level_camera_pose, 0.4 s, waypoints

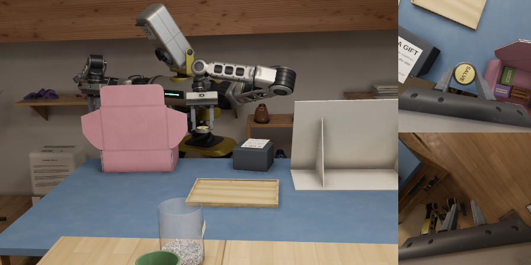R -460 397 2020, -10 99 -13, -80 -1 60, 30. L -3 394 1660, -1 93 -36, -100 0 3, 50. Base. Camera 537, -1 24 97, 100 4 0
R385599755490599487420499560030 L499599665499593464400500503050 B500500500

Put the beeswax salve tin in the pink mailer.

L460601668498594466400500507036
